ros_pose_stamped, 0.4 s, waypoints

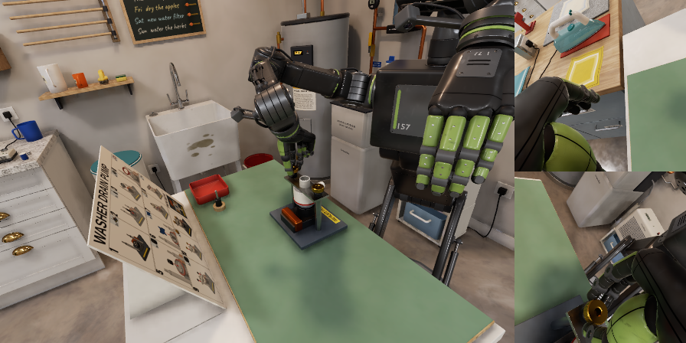R 417 -220 156, 1 2 -100, -98 -22 -1, 21, tips 14 26 124, 24 63 126, 6 61 125, -10 43 56, -22 41 51. L 526 96 304, 0 0 -100, -100 0 0, 96, tips 15 12 123, 21 -106 124, 4 -106 125, -13 -107 122, -28 -104 102. Base. Camera 911 130 496, -62 -61 -49, -64 76 -12
right_pose: {position: {x: 0.4169, y: -0.2195, z: 0.1562}, orientation: {x: -0.781, y: 0.625, z: 0.001, w: 0.010}}
right_gripper: {position: 0.0210}
right_thumb: {thumb_x: 0.0138, thumb_y: 0.0260, thumb_z: 0.1240}
right_index: {index_x: 0.0243, index_y: 0.0627, index_z: 0.1260}
right_middle: {middle_x: 0.0058, middle_y: 0.0612, middle_z: 0.1251}
right_ring: {ring_x: -0.0099, ring_y: 0.0430, ring_z: 0.0559}
right_little: {little_x: -0.0218, little_y: 0.0415, little_z: 0.0508}
left_pose: {position: {x: 0.5261, y: 0.0958, z: 0.3044}, orientation: {x: 0.707, y: -0.707, z: -0.001, w: 0.001}}
left_gripper: {position: 0.0960}
left_thumb: {thumb_x: 0.0150, thumb_y: 0.0120, thumb_z: 0.1231}
left_index: {index_x: 0.0211, index_y: -0.1056, index_z: 0.1242}
left_middle: {middle_x: 0.0040, middle_y: -0.1062, middle_z: 0.1253}
left_ring: {ring_x: -0.0126, ring_y: -0.1069, ring_z: 0.1215}
left_little: {little_x: -0.0282, little_y: -0.1044, little_z: 0.1022}
base: {forward: 0.0000, left: 0.0000, turn_left: 0.000}

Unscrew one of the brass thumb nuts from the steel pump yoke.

right_pose: {position: {x: 0.4175, y: -0.2212, z: 0.1575}, orientation: {x: -0.437, y: 0.899, z: 0.002, w: 0.010}}
right_gripper: {position: 0.0326}
right_thumb: {thumb_x: 0.0151, thumb_y: 0.0236, thumb_z: 0.1240}
right_index: {index_x: 0.0237, index_y: 0.0704, index_z: 0.1250}
right_middle: {middle_x: 0.0063, middle_y: 0.0718, middle_z: 0.1246}
right_ring: {ring_x: -0.0099, ring_y: 0.0412, ring_z: 0.0614}
right_little: {little_x: -0.0213, little_y: 0.0399, little_z: 0.0556}
left_pose: {position: {x: 0.5268, y: 0.0946, z: 0.3042}, orientation: {x: 0.707, y: -0.707, z: -0.001, w: 0.000}}
base: {forward: 0.0000, left: -0.0001, turn_left: 0.000}
